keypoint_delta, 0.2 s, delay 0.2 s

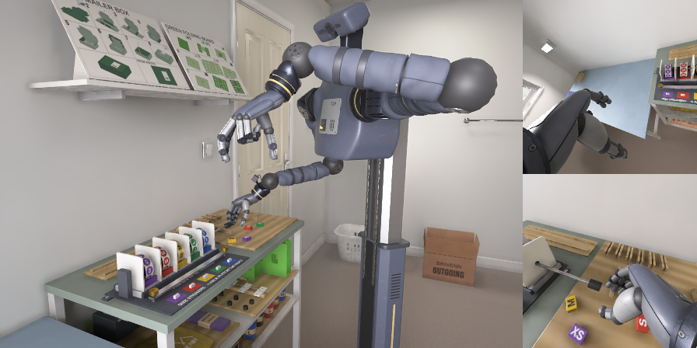R -106 427 1399, -22 87 -45, -90 0 44, 36, tips 15 21 125, 21 73 126, 4 72 125, -13 73 122, -28 75 109. L -24 77 738, 0 100 0, 96 0 29, 90, tips 15 6 124, 24 -99 125, 7 -99 125, -10 -40 66, -21 -39 60. Base. Camera 492, 0 16 99, 100 0 0

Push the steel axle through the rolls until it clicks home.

R504500496497501502505501498t500500500i500500500m500500500r500499500l500499500 L500500500496500499505499502t500500500i500500500m500500500r500500500l500500500 B500500500
